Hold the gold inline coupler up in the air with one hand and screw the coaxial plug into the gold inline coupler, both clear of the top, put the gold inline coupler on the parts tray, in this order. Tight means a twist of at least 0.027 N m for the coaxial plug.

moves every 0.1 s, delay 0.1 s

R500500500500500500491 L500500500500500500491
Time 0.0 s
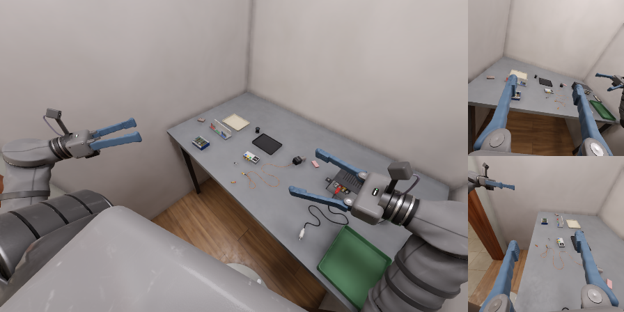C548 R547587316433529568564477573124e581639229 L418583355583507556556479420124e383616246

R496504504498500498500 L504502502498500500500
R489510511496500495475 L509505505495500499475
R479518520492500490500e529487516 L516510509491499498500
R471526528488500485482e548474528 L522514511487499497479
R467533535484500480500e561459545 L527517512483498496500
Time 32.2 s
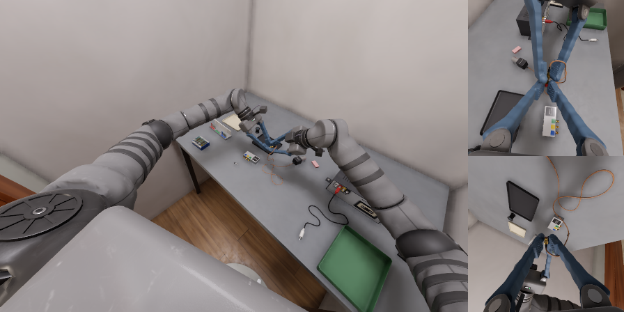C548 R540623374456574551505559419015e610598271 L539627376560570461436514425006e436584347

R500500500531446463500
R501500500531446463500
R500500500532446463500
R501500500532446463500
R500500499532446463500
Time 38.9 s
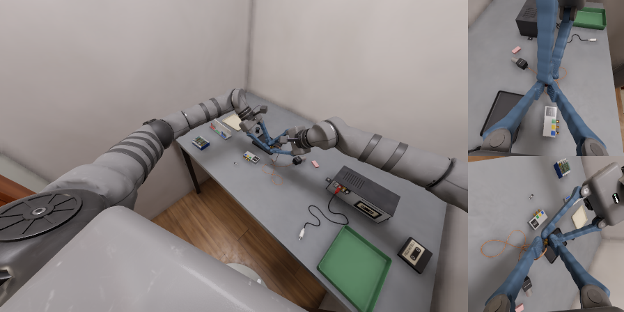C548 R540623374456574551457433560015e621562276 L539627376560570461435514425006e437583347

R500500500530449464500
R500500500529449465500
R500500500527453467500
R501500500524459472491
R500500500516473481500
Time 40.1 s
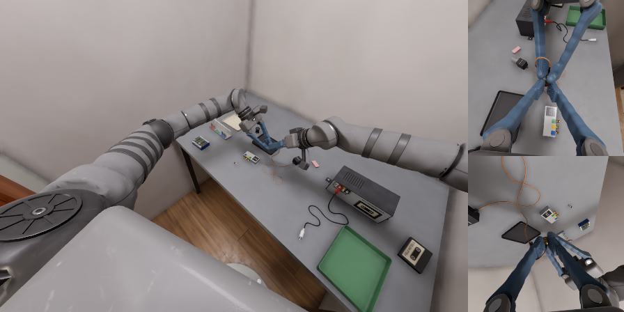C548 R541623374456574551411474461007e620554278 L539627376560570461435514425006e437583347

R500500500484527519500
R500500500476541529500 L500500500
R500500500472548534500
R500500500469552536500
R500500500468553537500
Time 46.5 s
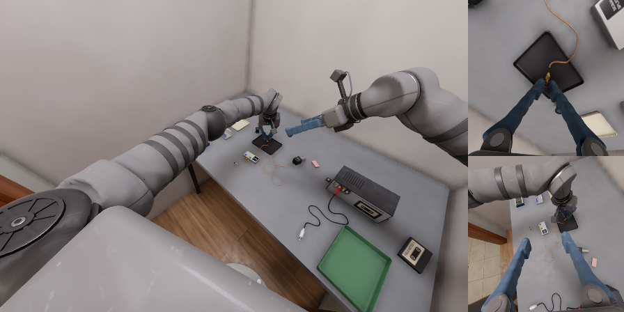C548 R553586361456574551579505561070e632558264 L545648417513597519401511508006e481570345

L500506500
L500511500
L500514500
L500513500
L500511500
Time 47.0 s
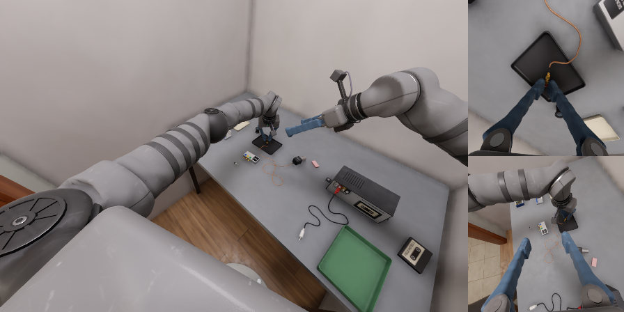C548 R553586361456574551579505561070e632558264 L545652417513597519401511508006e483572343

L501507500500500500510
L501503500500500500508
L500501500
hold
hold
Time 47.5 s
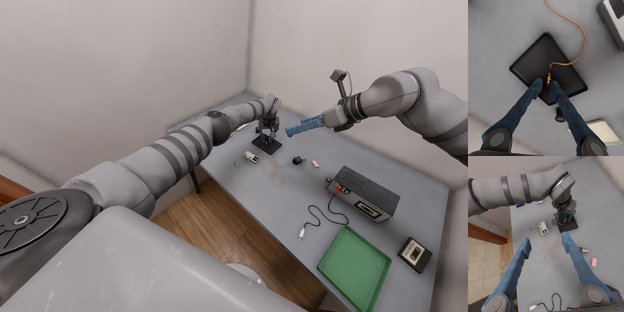C548 R553586361456574551579505561070e632558264 L546654417513597519401511508015e485573343

hold
hold
hold
hold
L499493500
L499486499501500500508
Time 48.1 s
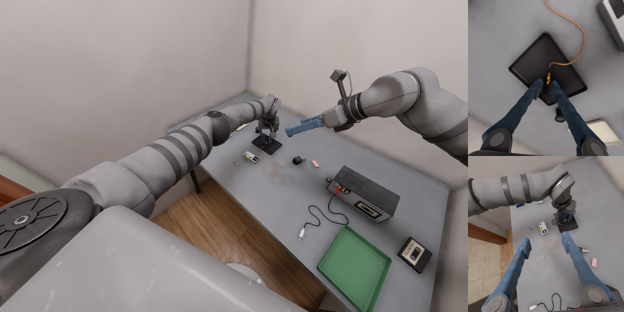C548 R553586361456574551579505561070e632558264 L545654417513597519401511508014e484573343

L499479499502500499500
L499478497503500498523e468494514
L498478496505500496500
L496477494508500495540
L495477492510500493525
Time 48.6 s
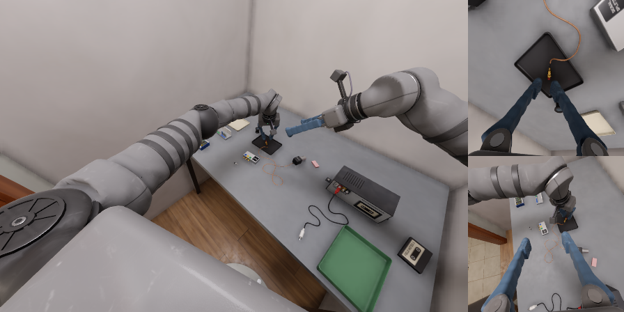C548 R553586361456574551579505561070e632558264 L545646416515596524401513509043e469570349

L494477490512500492516
L492477488514501490500
L491477485516501489500
L489479482516501489500
L489481481515500490500
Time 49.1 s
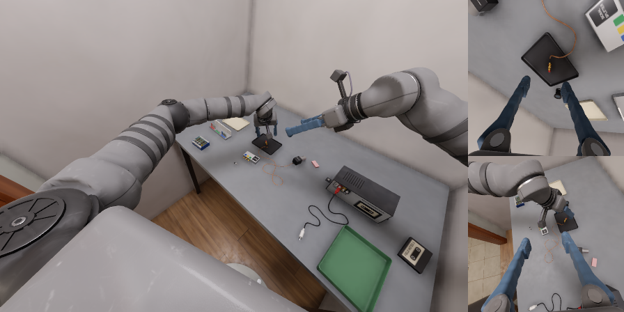C548 R553586361456574551579505561070e632558264 L541634411528584546404525514070e445570351

L490485482512500492500
L492489485508500494500
L495493491505501496500
hold
hold
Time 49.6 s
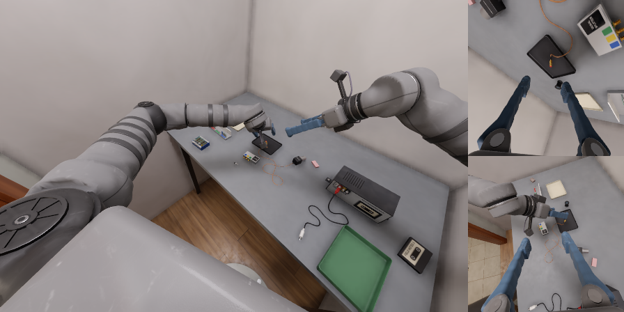C548 R553586361456574551579505561070e632558264 L538630405536575556407531518070e434571350

hold
hold
hold
hold
hold
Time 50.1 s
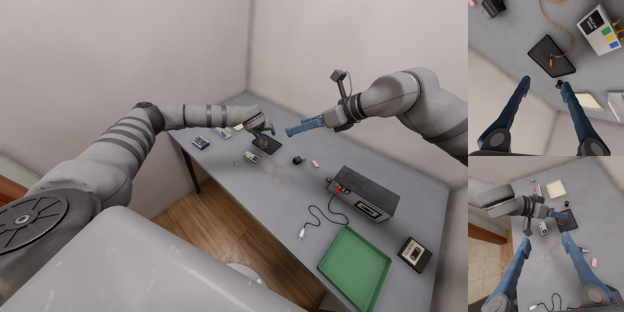C548 R553586361456574551579505561070e632558264 L538630405536575556407531518070e434571350

hold
hold
hold
hold
hold
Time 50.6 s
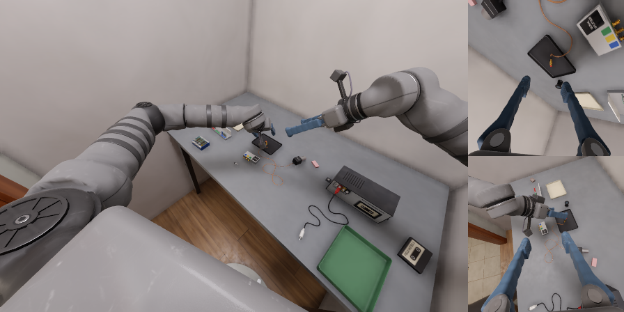C548 R553586361456574551579505561070e632558264 L538630405536575556407531518070e434571350

done
